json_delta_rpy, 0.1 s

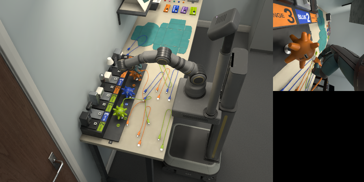R 443 -81 102, -57 -6 -82, 3 -100 5, 6, tips 14 25 90, 16 50 91, 5 38 54. Base. Camera 19 1190 1491, 23 -60 -77, -96 -28 -7

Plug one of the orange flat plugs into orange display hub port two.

{"arm": {"position": {"x": 0.4, "y": 0.9, "z": 0.7}, "rotation": {"roll": 0.0, "pitch": 1.0, "yaw": -0.4}, "grip": 0.00, "thumb": {"thumb_x": 0.0, "thumb_y": 1.0, "thumb_z": -0.4}}}
